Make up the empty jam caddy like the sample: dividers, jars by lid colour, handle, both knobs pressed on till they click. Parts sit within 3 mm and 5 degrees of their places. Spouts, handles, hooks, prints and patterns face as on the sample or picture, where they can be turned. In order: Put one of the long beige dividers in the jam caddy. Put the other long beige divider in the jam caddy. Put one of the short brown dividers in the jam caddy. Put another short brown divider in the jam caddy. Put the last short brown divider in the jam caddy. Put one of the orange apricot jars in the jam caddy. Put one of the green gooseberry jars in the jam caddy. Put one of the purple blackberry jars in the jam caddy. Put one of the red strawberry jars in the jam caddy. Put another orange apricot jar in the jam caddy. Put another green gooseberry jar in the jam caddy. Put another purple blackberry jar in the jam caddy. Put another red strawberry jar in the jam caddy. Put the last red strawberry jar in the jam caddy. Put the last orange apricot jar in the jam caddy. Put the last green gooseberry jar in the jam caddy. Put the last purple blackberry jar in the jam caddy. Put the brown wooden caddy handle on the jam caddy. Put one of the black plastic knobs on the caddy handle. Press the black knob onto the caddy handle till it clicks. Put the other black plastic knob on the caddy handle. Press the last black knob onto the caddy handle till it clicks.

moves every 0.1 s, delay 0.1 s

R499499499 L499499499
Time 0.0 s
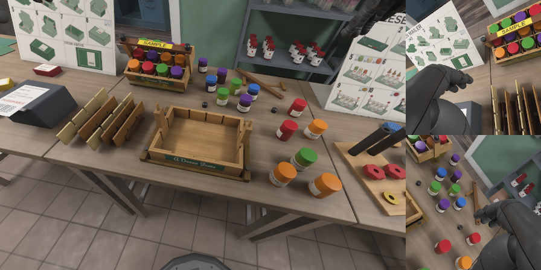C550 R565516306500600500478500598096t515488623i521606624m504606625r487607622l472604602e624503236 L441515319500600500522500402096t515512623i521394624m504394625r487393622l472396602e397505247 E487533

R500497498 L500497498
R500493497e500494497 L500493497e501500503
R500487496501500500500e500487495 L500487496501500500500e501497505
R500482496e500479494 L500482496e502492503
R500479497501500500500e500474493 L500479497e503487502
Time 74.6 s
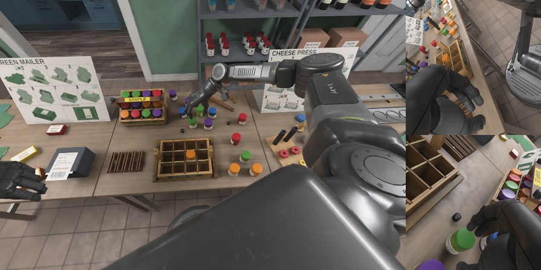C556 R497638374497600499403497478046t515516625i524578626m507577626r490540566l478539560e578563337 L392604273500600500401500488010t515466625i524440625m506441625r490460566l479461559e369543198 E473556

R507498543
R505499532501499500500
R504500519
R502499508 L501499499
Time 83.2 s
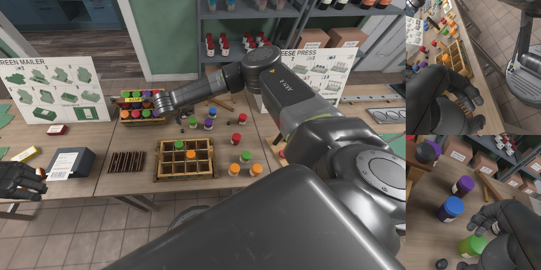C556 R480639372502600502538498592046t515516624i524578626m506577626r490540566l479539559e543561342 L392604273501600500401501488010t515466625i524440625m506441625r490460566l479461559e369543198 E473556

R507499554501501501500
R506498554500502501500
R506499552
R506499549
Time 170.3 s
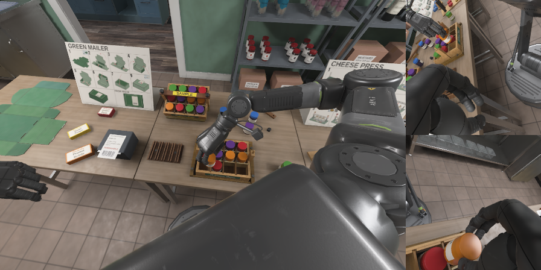C556 R507630312498600498423497436034t515522624i524571625m506571625r490543556l478542551e602564323 L392604273500600500401500488010t515466625i524440625m506441625r490460566l479461559e369542198 E473556

hold
R499499500
R502499500500500501500
R501499500
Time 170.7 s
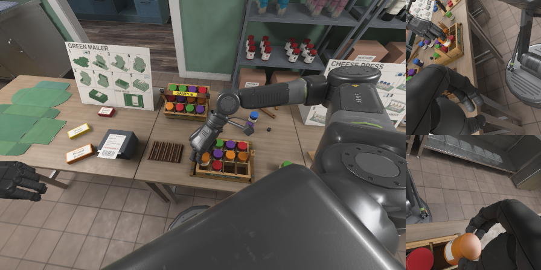C556 R503630313498600499427498432034t515522624i524571625m506571625r489543556l478542550e595565328 L392604273500600500401500488010t515466625i524440625m506441625r490460566l479461559e369542199 E473556

hold
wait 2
R501499499
R502499498
hold
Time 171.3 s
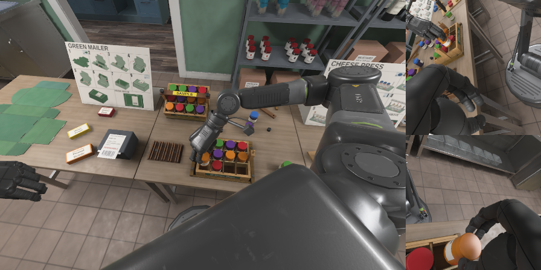C556 R503630313498600499427497432034t515522624i524571625m506571625r489543556l478542550e595565328 L392604273500600500401500488010t515466625i524440625m506441625r490460566l479461559e369542199 E473556

hold
hold
R501509500
R502520500
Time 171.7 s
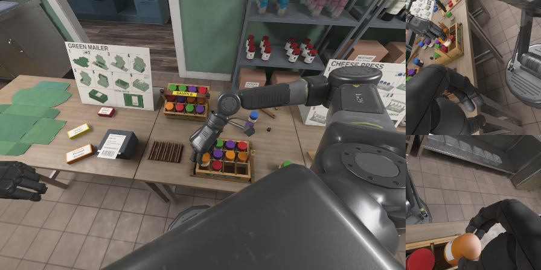C556 R504630313498600499427497432034t515522624i524571625m506571625r489543556l478542550e595565328 L392604273500600500401500488010t515466625i524440625m506441625r490460566l479461559e369542199 E473556

R502529499
R501531499
R500526500
R500518500
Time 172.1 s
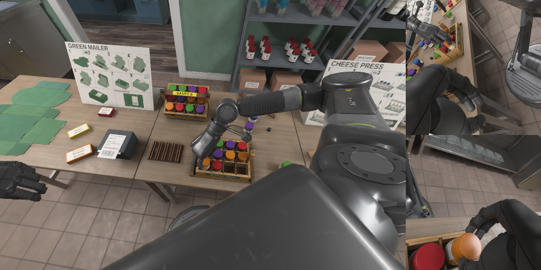C556 R504642313498600498427497432034t515522624i524571625m506571625r489543556l478542550e593571328 L392604273500600500401500488010t515466625i524440625m506441625r490460566l479461559e369542199 E473556

R500509500
hold
hold
Rt501513498i499493499m500494498
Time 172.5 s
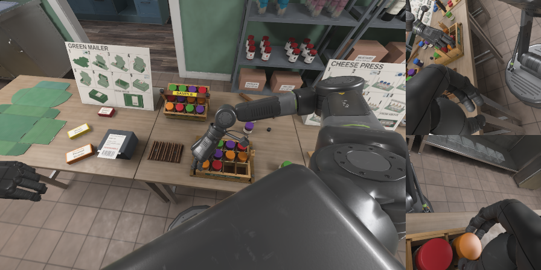C556 R504646313498600499427497432035t515521624i524571625m506571625r489543556l478542550e593572328 L392604273500600500401500488010t515466625i524440625m506441625r490460566l479461559e369542199 E473556

R501500500t500504499i500498499m500498499
Rt500499500i500501500m500501500
Rt500499500
Rt500498500i500502500m500502500
Rt500498500i500502500m500503500
Rt500496500i500505500m500505500r500499501l500499501
Rr500499502l501497503
Rt500498500r500498506l500499504
Rr500499504l501498504
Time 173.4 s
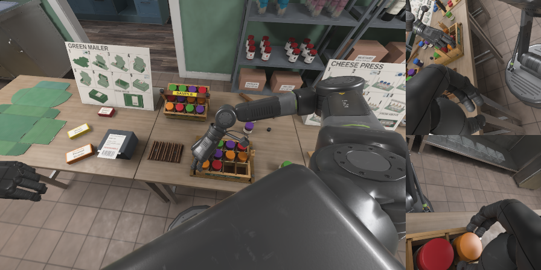C556 R504646313498600499427497432045t515517624i524577625m506577625r490542557l478541551e593572328 L392604273500600500401500488010t515466625i524440625m506441625r490460566l479461559e369542199 E473556

R501497500r500499507l501500505
R502488499
R507479498r500499504l501500503
R524481493500499500500r500500502l500500502
